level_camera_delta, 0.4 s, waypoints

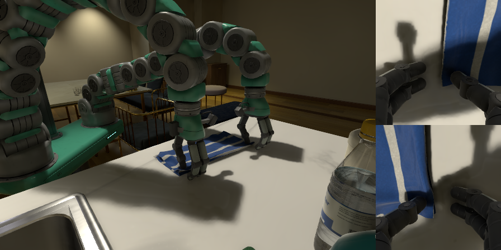R -5 281 439, -1 100 1, 57 1 -82, 30, tips 0 -24 145, 12 23 147, -12 23 147. L 204 281 585, 6 100 -3, -57 6 82, 30, tips 0 24 146, 12 -23 146, -12 -23 147. Camera 1211, -1 35 94, 100 2 0

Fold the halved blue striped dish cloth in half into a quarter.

R511466499501515499501t500500500i500500500m500500500 L481466512498516499501t500500500i500500500m500500500
